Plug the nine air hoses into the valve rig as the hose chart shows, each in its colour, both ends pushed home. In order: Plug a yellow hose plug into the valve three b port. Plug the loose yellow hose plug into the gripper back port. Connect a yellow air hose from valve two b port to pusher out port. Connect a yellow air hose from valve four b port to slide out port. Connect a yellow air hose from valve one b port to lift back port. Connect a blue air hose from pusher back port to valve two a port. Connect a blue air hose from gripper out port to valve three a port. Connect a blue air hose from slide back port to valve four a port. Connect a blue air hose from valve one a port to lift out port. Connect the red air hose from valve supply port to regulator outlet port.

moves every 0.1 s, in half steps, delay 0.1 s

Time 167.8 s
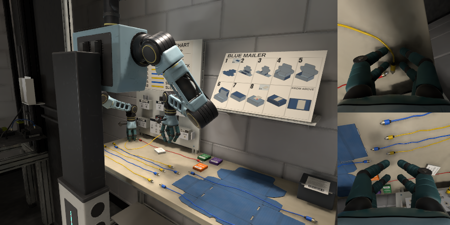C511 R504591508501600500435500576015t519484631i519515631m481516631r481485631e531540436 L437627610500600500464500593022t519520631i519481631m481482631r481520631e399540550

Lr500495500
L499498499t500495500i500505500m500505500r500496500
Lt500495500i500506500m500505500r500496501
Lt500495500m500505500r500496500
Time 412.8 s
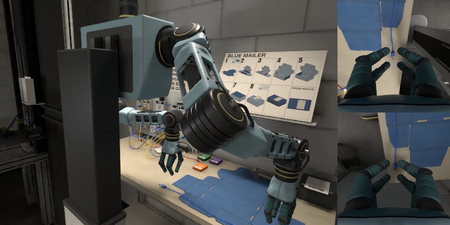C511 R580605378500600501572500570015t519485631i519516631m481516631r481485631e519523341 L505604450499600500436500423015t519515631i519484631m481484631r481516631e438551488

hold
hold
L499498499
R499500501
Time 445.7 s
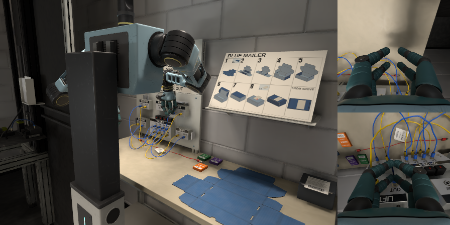C511 R504566556509599510432498573000t519495631i519506631m481504630r481495631e534514482 L418589559501600500425500566015t519516631i519484631m481485631r481516631e370534500

Rt500506497i500490495m500492496r500509495
Rt500505498i500492496m500494497r500508496
hold
Ri500491496m500493497r500510496
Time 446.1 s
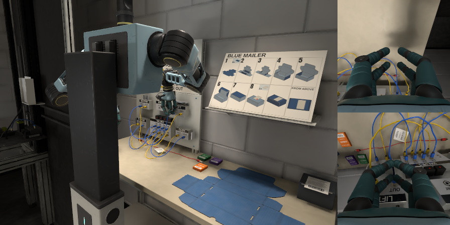C511 R504566557508599510432498573000t519495631i519506631m481505630r481493631e533513483 L417589559501600500425500566015t519516631i519484631m481485631r481516631e370534500

Rt500506497i500490495m500491496r500511495
Rt500507497i500489495m500490496r500512495
R514500506t500508496i500488494m500489495r500514493
R515498505t500509496i500486493m500488494r500515492
R515498505i500485493m500486493r500516492
R514498506t500510495i500484492m500485492r500517491
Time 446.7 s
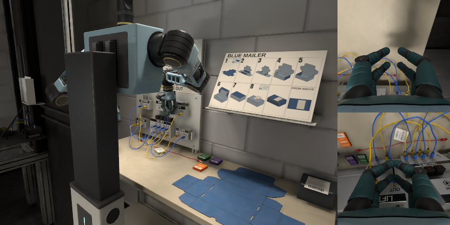C511 R504565556508599510432498573000t519495630i519506631m481505630r481494631e534513482 L417589559501600500425500566015t519516631i519484631m481485631r481516631e370534500

R514498506t500511495i500483491m500484492r500518491
Rt500512494i500482490m500483490r500519489
R510498504i500481490m500482490r500520489
Rt500509495i500484492m500485492r500516491
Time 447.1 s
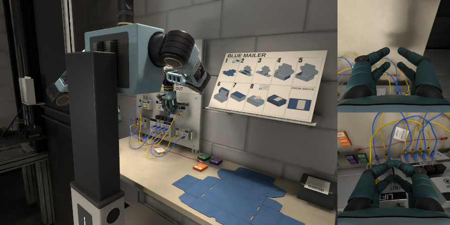C511 R505565557508599510432498573000t519495630i519506631m481505630r481494631e534513482 L418589559501600500425500566015t519516631i519484631m481485631r481516631e370534500

R511500506t500505498i500491496m500492497r500510496
Rt500504498i500493496m500494497r500508496
hold
Ri500492497m500493497
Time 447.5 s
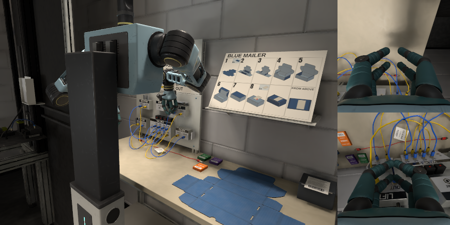C511 R505565557508599510432498573000t519495630i519506631m481505630r481493631e534513483 L417589559501600500425500566015t519516631i519484631m481485631r481516631e370534500

Rt500505498i500491497m500492497r500510496
R511500506t500506498i500490496m500491496r500511495
Ri500489495r500512495
Ri500490495m500492496r500511495
R508500500t500502498i500495497m500496498r500506497
R503500494t500495500i500503499m500504500r500498499
Rt500491500i500509500m500510501r500492500
R500498494t500491501m500510501r500492500 L504500499
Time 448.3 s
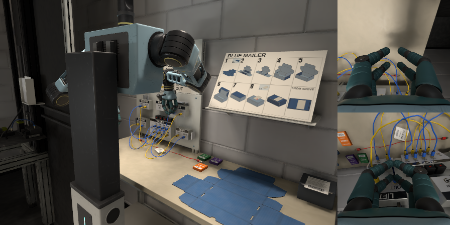C511 R505565557509599511432498574000t519492631i519508630m481506630r481492631e534513482 L418589559500600500425500566015t519516631i519484631m481485631r481516631e370534500

R490486487m500511501 L512498489
R478472477m500511502 L520496481
R463472458m500504501 L530496474
R451484442m500499500e512510489 L535496470
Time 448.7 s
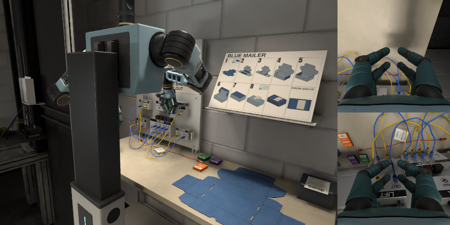C511 R503562555509599511432498574014t519484631i519515631m481517631r481485631e535513482 L420589558500600500425500566015t519516631i519484631m481485631r481516631e370534500

R437512425499500501500m500498500 L539496466
R427540412496500501500 L543496464
R423578407493502504500 L546496464
R429606408490504507500 L548496463
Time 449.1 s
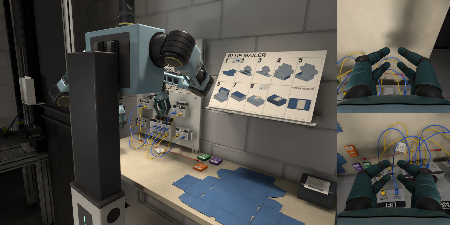C511 R492565542509599511432498574015t519484631i519515631m481516631r481485631e537517479 L427588552500600500425500566015t519516631i519484631m481485631r481516631e372536499

R454620403490520510500 L548496460
R484616393493536510500 L551494460
R530594389496558510500 L549494459e527520499
R567570390500576508500 L551494460500500500500
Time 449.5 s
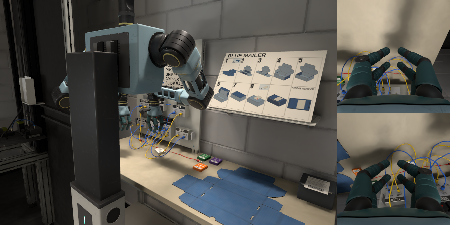C511 R484586525505600505444499583015t519484631i519515631m481516631r481485631e536530470 L436588546500600500424500566015t519516631i519484631m481485631r481516631e374538500

R593552395501586507500 L549496459
R603544399501590504500e564520370 L549496462
R607540401501590504500e559506367 L543496464
R609538402503590503500e552494366 L540496467
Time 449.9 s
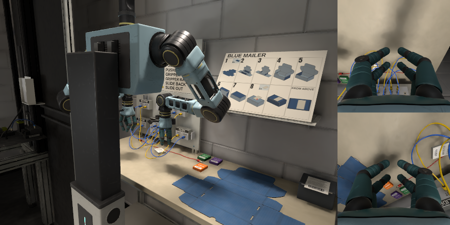C511 R501595506502600504493496600015t519484631i519515631m481516631r481485631e546537448 L445587539500600500425500566015t519516631i519484631m481485631r481516631e379542500

R610538404503590503500 L538496470
R609538405503586500500 L535496473
R600534413503578500500 L530496474
R583528427503564500500 L526498478
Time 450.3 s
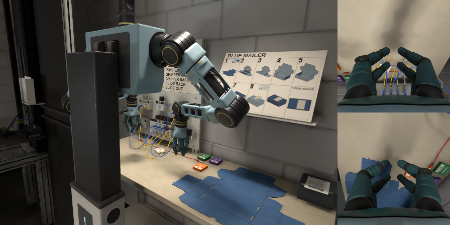C511 R520602489503600505546495588015t519484631i519515631m481516631r481485631e555535424 L452586534500600500424500566015t519516631i519484631m481485631r481516631e384545500

R552516453501542499500 L516498485
hold
hold
L497500500
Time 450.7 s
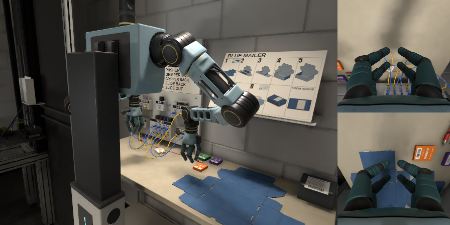C511 R529605482504600505566494575015t519484631i519515631m481516631r481485631e557531412 L455586532500600500424500566015t519516631i519484631m481485631r481516631e387546501

R497500500
hold
hold
Re492506494
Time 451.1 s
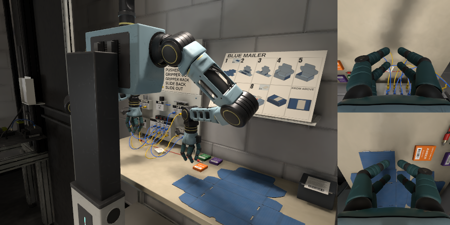C511 R529605482504600505566494575015t519484631i519515631m481516631r481485631e557531412 L455586532500600500425500566015t519516631i519484631m481485631r481516631e386546500

Re471524481
Re446540469
R497500500e427550464
Re416552467
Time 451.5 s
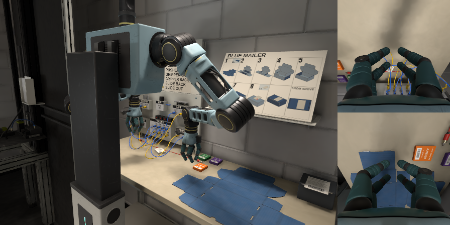C511 R529605482504600505566494575015t519484631i519515631m481516631r481485631e552534409 L455586532500600500425500566015t519516631i519484631m481485631r481516631e386546500

R499500499501500499500e406552471
Re397548476
R500500497e390544483
Re411532491
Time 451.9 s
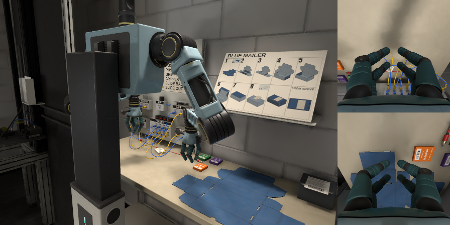C511 R529605482503600505566494575015t519484631i519515631m481516631r481485631e537543404 L455586532500600500425500566015t519516631i519484631m481485631r481516631e386546500

R499500496
hold
hold
R500500500
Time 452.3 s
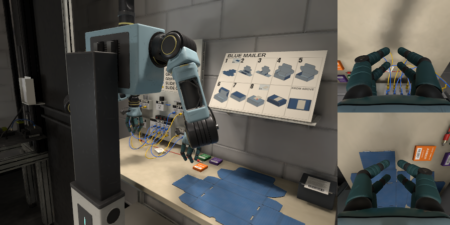C511 R529605482504600505566493575015t519484631i519515631m481516631r481485631e526547403 L454586532500600500425500566015t519516631i519484631m481485631r481516631e387546500

B499505500
B497517500
B495531500
B493542501
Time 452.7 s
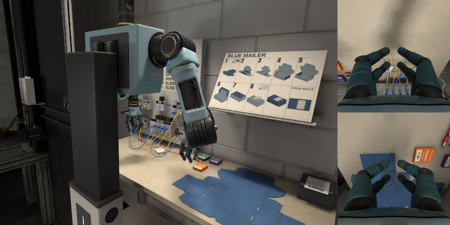C511 R527605483504600506566493575015t519484631i519515631m481516631r481485631e523547404 L452586533499600500425499566015t519516631i519484631m481485631r481516631e384546502

B493545501
B493539500
B495527500
hold
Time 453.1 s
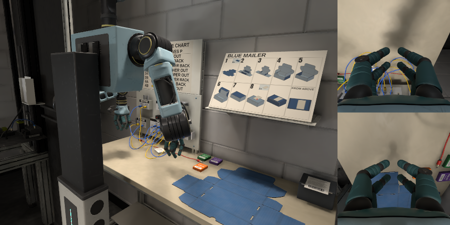C511 R508605495505600505566493575015t519484631i519515631m481516631r481485631e508547414 L433587545501600499424501565015t519516631i519484631m481485631r481516631e369546511

hold
hold
hold
hold
